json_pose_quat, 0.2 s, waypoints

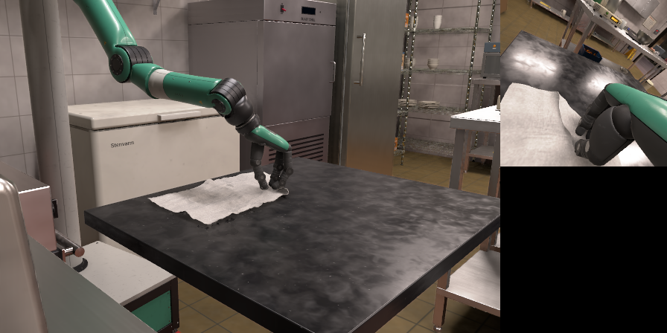R 755 98 781, 0 0 -100, 59 81 0, 7, tips 21 39 153, 30 66 155, 6 66 154. Camera 1386 -866 1116, -57 78 -25, 81 59 0
{"arm": {"position": [0.755, 0.098, 0.781], "rotation": [0.001, -0.309, -0.951, 0.002], "gripper": 0.007, "thumb": [0.021, 0.039, 0.153], "index": [0.030, 0.066, 0.155], "middle": [0.006, 0.066, 0.154]}}

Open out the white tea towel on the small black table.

{"arm": {"position": [0.753, 0.098, 0.777], "rotation": [0.003, -0.309, -0.951, 0.001], "gripper": 0.000, "thumb": [0.021, 0.040, 0.154], "index": [0.030, 0.060, 0.154], "middle": [0.006, 0.061, 0.154]}}
